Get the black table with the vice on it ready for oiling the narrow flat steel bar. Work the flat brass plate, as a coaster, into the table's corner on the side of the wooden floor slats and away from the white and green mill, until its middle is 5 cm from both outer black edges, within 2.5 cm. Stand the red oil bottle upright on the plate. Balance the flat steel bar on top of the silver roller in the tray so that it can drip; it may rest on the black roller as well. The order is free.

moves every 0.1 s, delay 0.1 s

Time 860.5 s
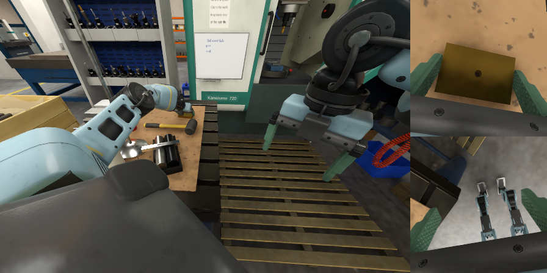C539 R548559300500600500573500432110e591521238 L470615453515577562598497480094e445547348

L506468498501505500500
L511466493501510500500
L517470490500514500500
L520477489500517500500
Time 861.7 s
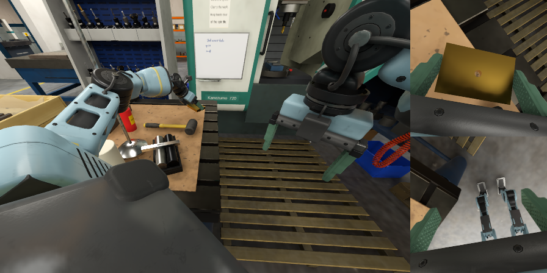C539 R548559300500600500573500432110e591521238 L490593438551576540564497423094e434537345

L514495482500518499500
L513495481501518500500
L512495479500518500500
L511496478500518500500
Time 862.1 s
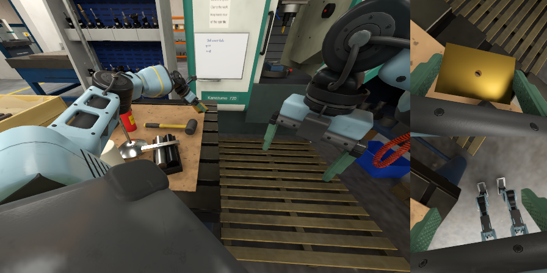C539 R548559300500600500573500432110e591521238 L496592430560576525541498409094e434538346

L509497478500518500500
L508497478500518499500
L507497477500518499500e499507502
L505498475500518500500e498505501
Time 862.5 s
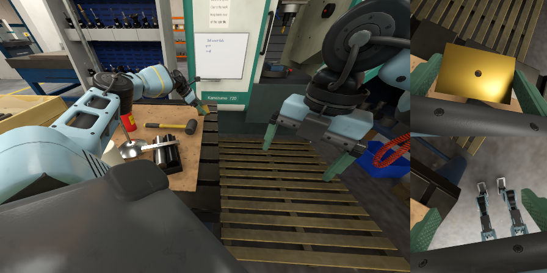C539 R548559300500600500573500432110e591521238 L500591421565575507514498401094e435539346

L503499475500518500500e498502500
L503498475500518499500
L501502473500518500500
L500499473500519500500
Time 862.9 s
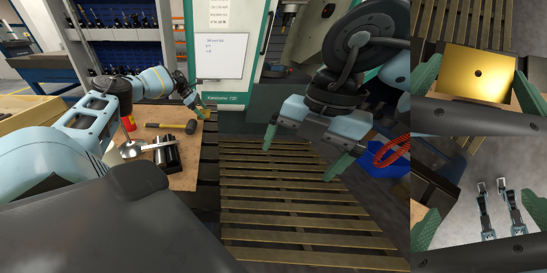C539 R548559300500600500573500432110e591521238 L502591409565575489486498401094e434541346

L498501473500519500500e500496500
L498502473500518500500e499496500
L497502472500518500500e496497499
L496502471499518499500
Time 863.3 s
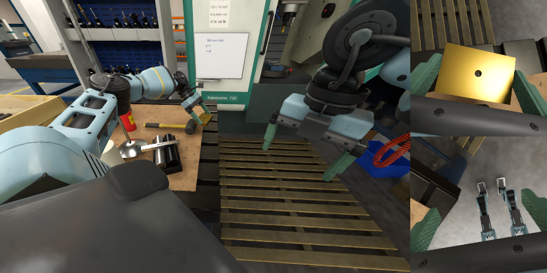C539 R548558300500600500573500432110e591521238 L501592397559576472458499409094e433540346

L495503470499518500500
L495502469500518500500
L495502467500518500500
L495503465499518500500
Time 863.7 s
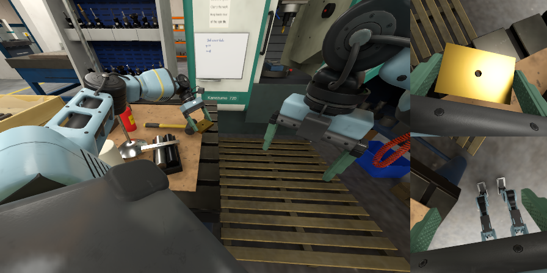C539 R548559300500600500573500432110e591521238 L499594384549576457435499424094e430539345

L496503463500518500500
L497503461500518499500
L499503458499519499500
L500504455499518500500
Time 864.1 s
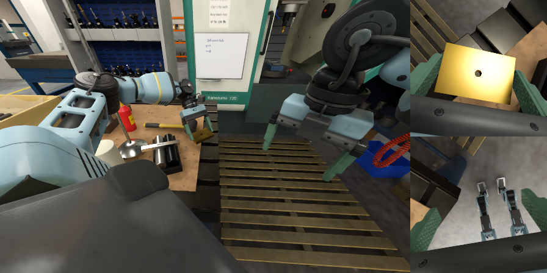C539 R548559300500600500573500432110e591521238 L498596367536575445416500445094e426538344

L502504452500518500500
L503503449500518500500
L505503447499517500500e500501500
L506504448499516500500e502503501
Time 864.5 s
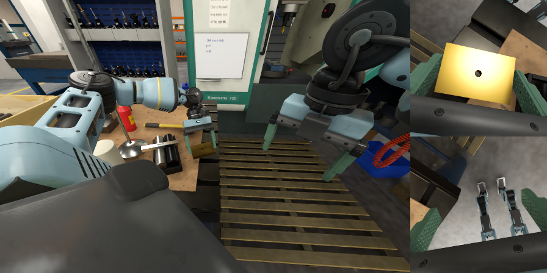C539 R548559300500600500573500432110e591521238 L499599348521576438406500467094e423537343

L507505450500515500500e507499502
L507506453500513500500
L508507458499512500500
L506509464499510500500
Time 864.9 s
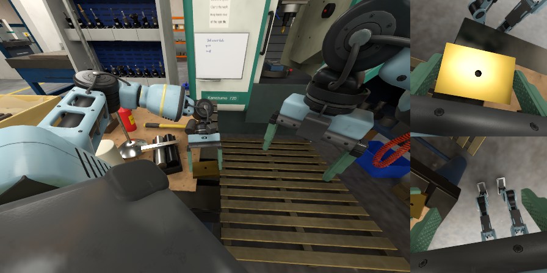C539 R548559300500600500573500432110e591521238 L502602324505576435400499492094e426537344

L506510471500508500500
L504510478500505500500e515494502
L502506488499503500500e510494501
hold
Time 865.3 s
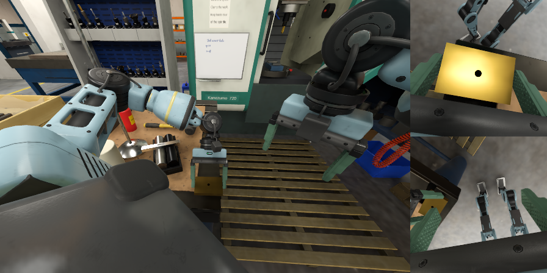C539 R548559300500600500573500432110e591521238 L504607313498576435400499502094e433536345

hold
hold
hold
hold
L502505496
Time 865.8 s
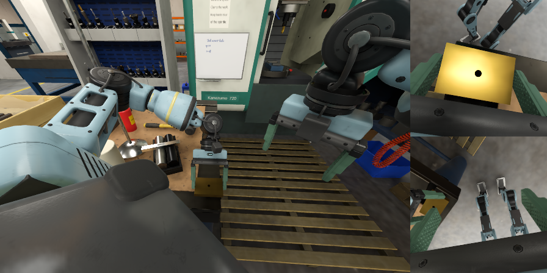C539 R548559300500600500573500432110e591521238 L504607312497575434400499503094e434536345

L504511493500501500500
L503514494
L502513497500501500500e509500501
L500510499e507499501
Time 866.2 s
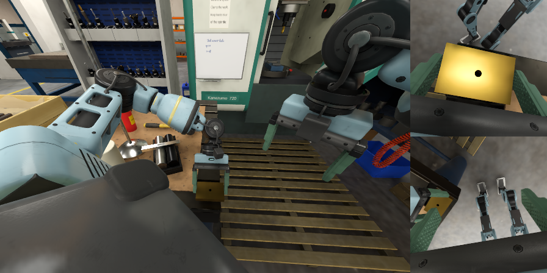C539 R548559300500600500573500432110e591521238 L505611310497576435400499504094e437537346

L500508500500500500516e506496500
hold
hold
L498503499
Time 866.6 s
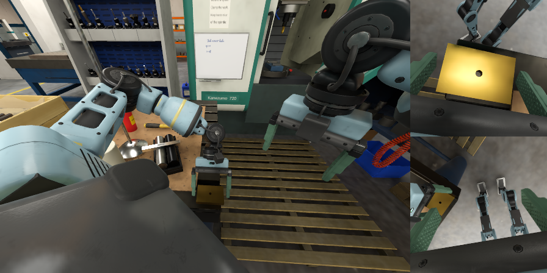C539 R548559300500600501573500432110e591521238 L506616310497576435400500504110e440537347

hold
hold
L500500500
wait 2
L500486500
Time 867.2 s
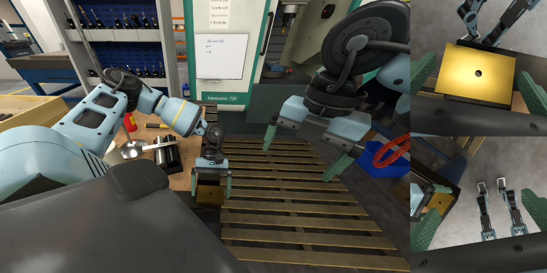C539 R548560300500600500573500432110e592522238 L506616310496576435400499504110e440537347

L498472501500499500500
L491466504499494499500
L482466507497489499500
L476472510496485499500
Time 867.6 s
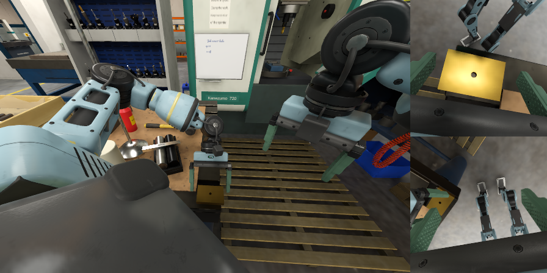C539 R548560300500600500573500432110e591522238 L504607311499575434400500501110e434533345

L473480511496483498500
L472485511496482498500e442524477
L472487511496482499493
L472487510497482499500
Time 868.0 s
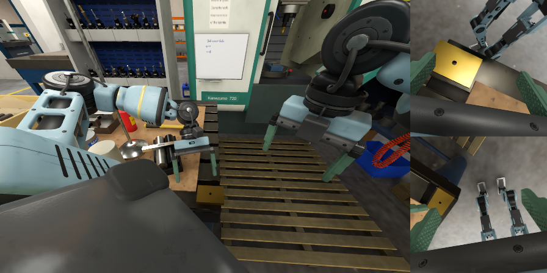C539 R548559300500600500573500432110e591522238 L492596315518571432403502476110e409538337

L473486510498482499500
L471487510498482500500
L470486510498483500500
L470486509499482500500
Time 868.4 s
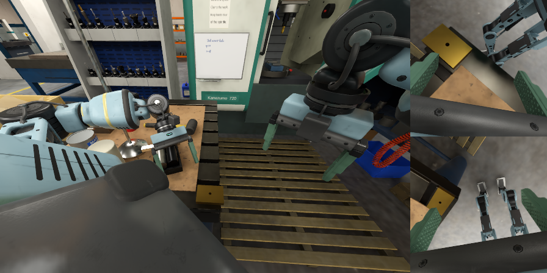C539 R548559300500600500573500432110e591521238 L480590319538569438413502450103e388554322

L469486508499482501500
L467486508498482501500
L466487508498482501500e486522465
L466488509498482501500
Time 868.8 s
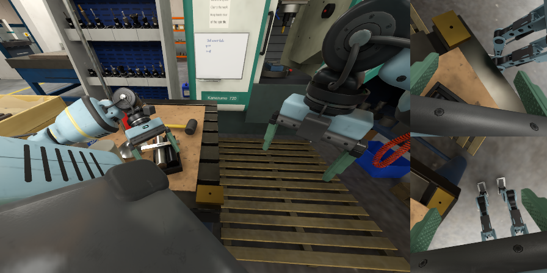C539 R548559300500600500573500432110e591521238 L467584323551568447428501431103e379570305

L465489509498482501500
L464489509499483500500
L462490510498482500500e494509472
L462491511498482500500e490499470
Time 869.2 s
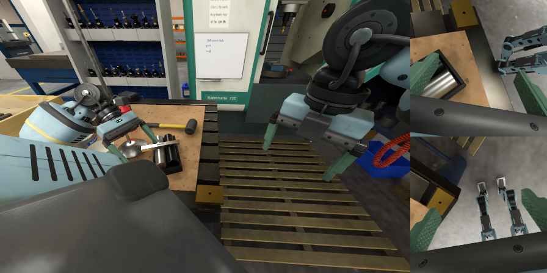C539 R547558300500600500573500432110e591521238 L450579327565567464453498412103e375578291

L462492511498482499500e490494471
L461493512498482499500e489489470
L461493514499482499500e491488474
L462494517499483499500
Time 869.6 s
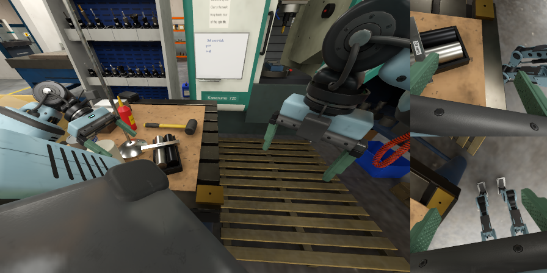C539 R548559300500600500573500432110e591521238 L433575332574565482480496402103e371576277

L462496519499483498500
L463497523499482498500
L465498527500481498500
L468499532500482498500
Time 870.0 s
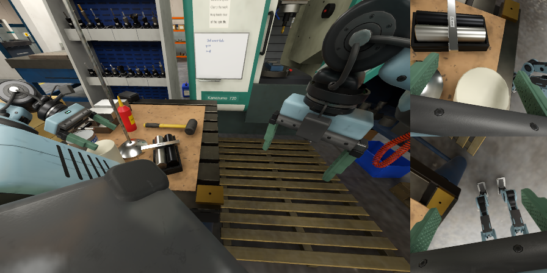C539 R548559300500600500573500432110e591521238 L416573340578563501506494400103e370575272

L470501536500482498500
L472502541501481499500
L474503545502481499500
L476504548502482499500e500492516
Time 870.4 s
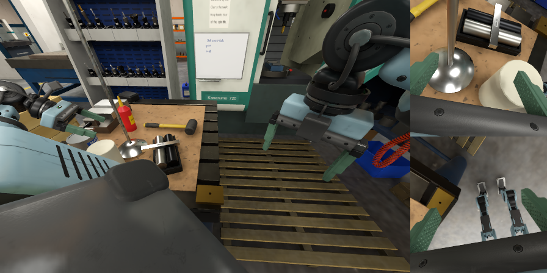C539 R548559300500600500573500432110e591521238 L402573356577560523534494406103e370574274

L477505550502482500500
L479507552502481501500
L481508552503482501500
L486510550502484501500
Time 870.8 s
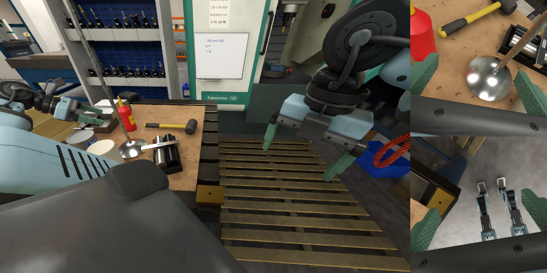C539 R548559300500600500573500432110e591521238 L392575377568558545558495419103e370571282

L491512547502486501500
L497513541502489501500
L501513533501492501500
L503508519
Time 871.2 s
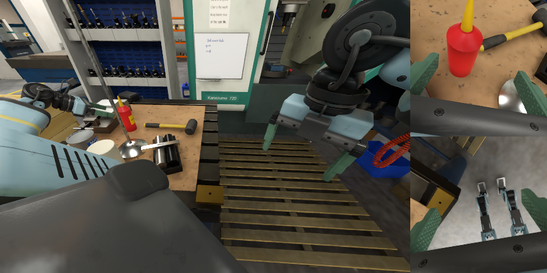C539 R548559300500600500573500432110e591521238 L387580397557557559574497433103e372569292

L502503506
hold
hold
hold
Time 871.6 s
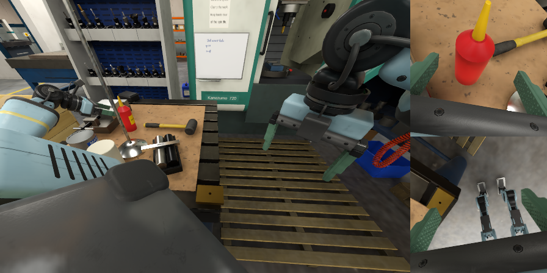C539 R548559300500600500573500432110e591521238 L387582402554558561576497435103e373569295

hold
L503504506501495500500
L507509512502491499500
L510513518502492499500
L512516521501494499500
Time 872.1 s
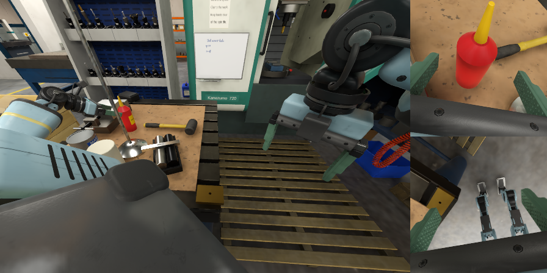C539 R548559300500600500573500432110e591521238 L388583404551557564579498439103e373570294

L513515521500496500500
L511514518500498500500
L509511514
L507508510
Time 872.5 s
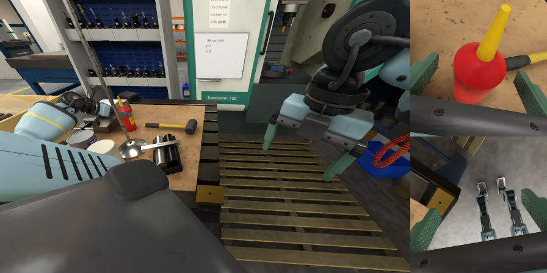C539 R548559300500600500573500432110e591521238 L394591414546556569584497446103e376570299

L504505505
hold
hold
L500499500500500500496
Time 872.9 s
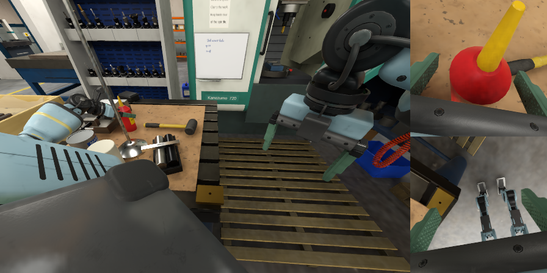C539 R548559300500600500573500432110e591521238 L396593416546556569584497446103e377569302

hold
L500500500500500500496
L500500500500500500496
hold
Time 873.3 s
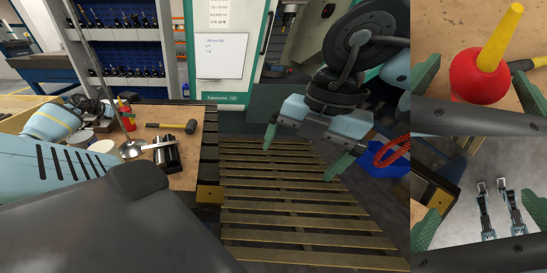C539 R548559300500600500573500432110e591521238 L396593416546556569584497446095e377569302

L500500500500500500496
hold
L500500500500500500496
hold
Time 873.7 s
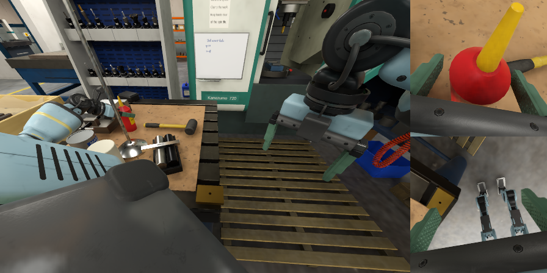C539 R548559300500600500573500432110e591521238 L396593416546556569584497446087e377569302

L500500500500500500496
hold
L500500500500500500496
hold
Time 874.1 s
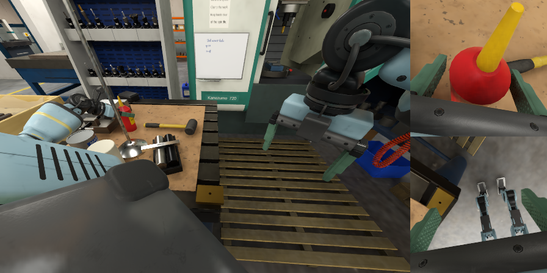C539 R548559300500600500573500432110e591521238 L396593416546556569584497446083e377569302

L500500500500500500496
hold
L500500500500500500496
hold
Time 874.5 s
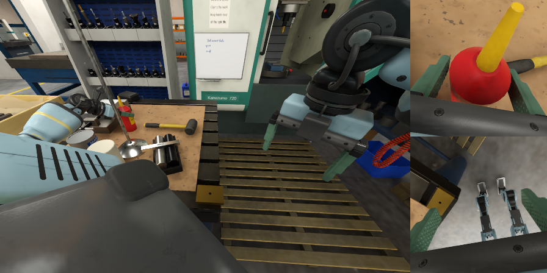C539 R548559300500600500573500432110e591521238 L396593416546556569584497446071e377569302

L500500500500500500496
hold
L500500500500500500496
hold
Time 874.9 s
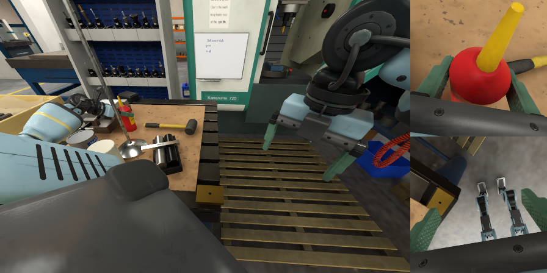C539 R548559300500600500573500432110e591521238 L396593416546556569584497446063e377569302

L500500500500500500496
hold
L500500500500500500496
L500500500500500500505
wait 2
L500490500
L500480499
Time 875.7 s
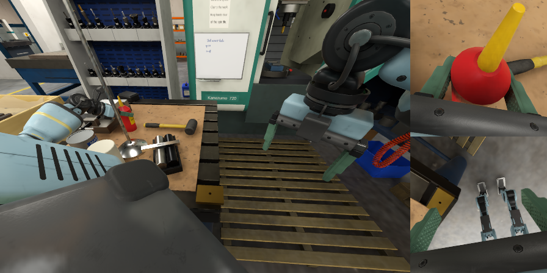C539 R548559300500600500573500432110e591521238 L396593416546556569584497446061e377569302

L500471493501502500500
L498467483501504500500
L497468471500506500500
L497471461500508500500
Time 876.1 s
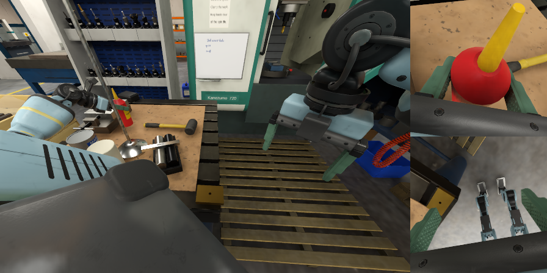C539 R548559300500600500573500432110e591521238 L395582413548556568582498443061e375568300

L497474455500510500500
L498477452500511499500
L500478451500512499500
L502478451500512500500
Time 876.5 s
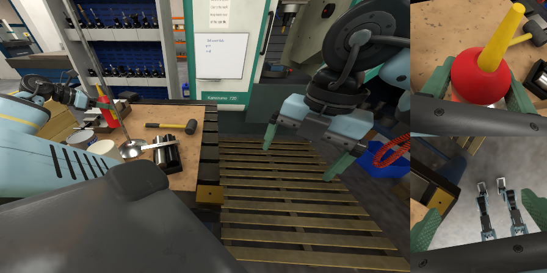C539 R548559300500600500573500432110e591521238 L394570391558556559572498431061e372570290

L506477451500512500500e494500478
L510476452500512499500
L514475454500511499500
L519475456500512500500
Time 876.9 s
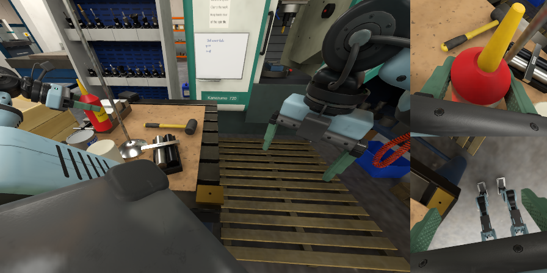C539 R548559300500600500573500432110e591521238 L397560370567556549560498420061e370571280

L526476459500513500500
L532479462500513499500
L539484467500513499500
L544490472500514500500
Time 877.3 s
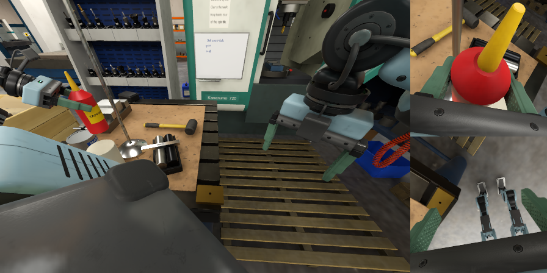C539 R548559300500600500573500432110e591521238 L409550353575556536544499410061e369572276

L548497477500514500500
L550503481499513499500
L550509484499513499500e502501508
L550513486500513499500e502501508
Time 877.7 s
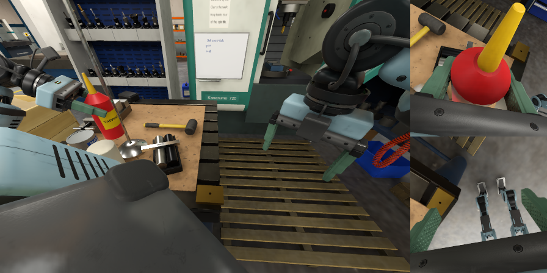C539 R548559300500600500573500432110e591521238 L430550343580556520526498403061e370573278

L549518488500513499500e503501511
L547521489500513499500e503501512
L546522489500512499500
L546522488500512500500
